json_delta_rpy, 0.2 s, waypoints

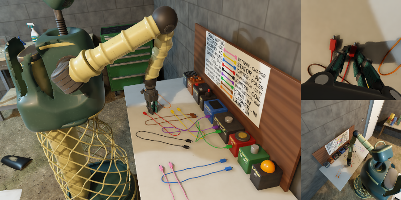R 481 10 18, 0 0 -100, 89 46 0, 26. Base. Camera 355 -1246 850, 8 86 -51, 99 -14 -9

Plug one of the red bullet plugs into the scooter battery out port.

{"arm": {"position": {"x": -0.4, "y": 1.1, "z": -0.2}, "rotation": {"roll": 0.2, "pitch": -0.4, "yaw": -0.7}, "grip": 0.00}, "base": {"forward": 0.7, "left": 0.0, "turn_left": 0.0}}
